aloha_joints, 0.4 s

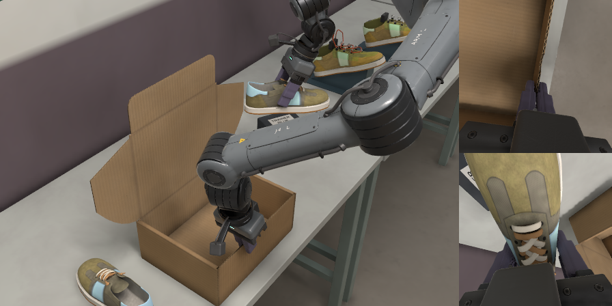R joints 87 18 -126 130 -65 -49 6, 327 -87 216, 41 9 -91, -22 98 0, 59. L joints 57 54 -88 75 -66 6 -18, 416 364 107, -18 -25 -95, -81 59 0, 6. Torso joints 581. Base. Camera 437 1156 930, 2 -81 -59, -100 -2 0
[1.002, 0.941, -1.542, 1.310, -1.159, 0.100, -0.319, 0.07, 1.525, 0.307, -2.191, 2.264, -1.130, -0.855, 0.104, 0.63, 0.581, 0.000, 0.000, 0.000]

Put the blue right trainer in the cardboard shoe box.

[0.982, 0.944, -1.523, 1.367, -1.144, 0.070, -0.240, 0.04, 1.526, 0.311, -2.180, 2.258, -1.097, -0.820, 0.033, 0.53, 0.581, 0.000, 0.000, 0.000]
